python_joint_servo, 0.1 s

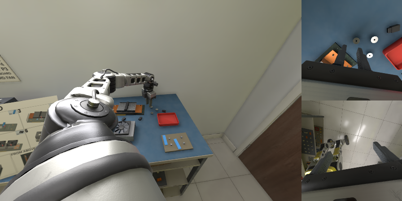R joints 51 87 -21 128 -72 115 -137, 280 -356 1143, 0 0 -100, 0 -100 0, 110. L joints 56 75 -69 62 -92 76 -10, 402 590 896, 0 0 -100, 7 -100 0, 28. Torso joints 470. Base. Head 57 36. Camera 88 74 1360, 44 68 -58, 84 -54 0
right.servo_j([0.894, 1.525, -0.365, 2.225, -1.252, 2.002, -2.388])
right.gripper.move(0.110)
left.servo_j([0.979, 1.302, -1.196, 1.087, -1.612, 1.323, -0.172])
left.gripper.move(0.028)
torso.move(0.470)
base.move(0.000, 0.000, 0.000)
head.move(1.000, 0.620)

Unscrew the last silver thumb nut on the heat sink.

left.servo_j([0.901, 1.480, -1.196, 1.224, -1.524, 1.277, -0.614])
head.move(0.997, 0.620)
